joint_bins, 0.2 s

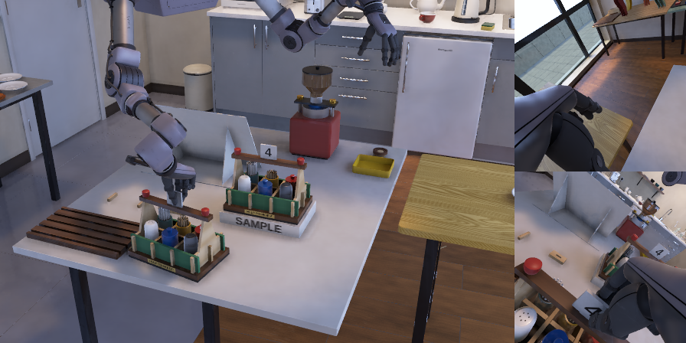R joints 23 24 60 56 -105 -116, 425 -389 195, -2 2 -100, -31 95 2, 4, tips 15 38 125, 21 58 126, 5 56 126, -12 43 56, -28 40 51. L joints 31 21 103 34 -100 5, 573 328 477, -9 -16 -98, -98 16 7, 96, tips 15 12 123, 26 -105 124, 5 -106 125, -16 -106 122, -40 -102 103. Torso joints 678. Base. Camera 1552 -1240 966, -62 65 -44, 72 69 -1

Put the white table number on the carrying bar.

128 128 128 128 128 128 44 128 123 127 129 132 127 128 132 127 128 127 132 128 127 130 128 128 128 128 128 128 255 128 128 128 128 128 128 128 128 128 128 128 128 128 128 128 128 128 128 128
